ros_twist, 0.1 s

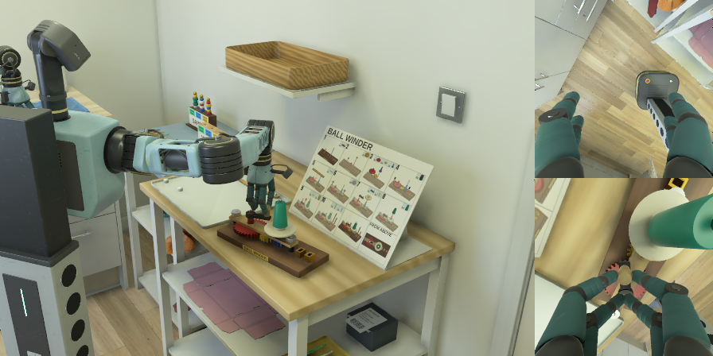R 281 -468 911, 0 0 -100, -100 -1 0, 15, tips 19 -14 131, 19 17 131, -19 6 130, -19 -6 131. L 301 369 1047, 0 0 -100, 0 -100 0, 112, tips 19 66 131, 19 -66 131, -19 -66 131, -19 66 131. Base. Camera -1064 -976 1620, 86 31 -40, 34 -94 0

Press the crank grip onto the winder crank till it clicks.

right_twist: {linear: {x: 0.049, y: 0.034, z: 0.001}, angular: {x: 0.01, y: 0.01, z: 1.93}}
right_gripper: {position: 0.000}
right_thumb: {thumb_x: 0.000, thumb_y: 0.000, thumb_z: 0.000}
right_index: {index_x: 0.000, index_y: 0.000, index_z: 0.000}
right_middle: {middle_x: 0.000, middle_y: 0.000, middle_z: 0.000}
right_ring: {ring_x: 0.000, ring_y: 0.000, ring_z: 0.000}
left_twist: {linear: {x: 0.003, y: -0.001, z: -0.001}, angular: {x: 0.00, y: 0.00, z: 0.00}}
left_gripper: {position: 0.112}
left_thumb: {thumb_x: 0.000, thumb_y: 0.000, thumb_z: 0.000}
left_index: {index_x: 0.000, index_y: 0.000, index_z: 0.000}
left_middle: {middle_x: 0.000, middle_y: 0.000, middle_z: 0.000}
left_ring: {ring_x: 0.000, ring_y: 0.000, ring_z: 0.000}
cmd_vel: {linear: {x: 0.000, y: 0.000}, angular: {z: 0.00}}
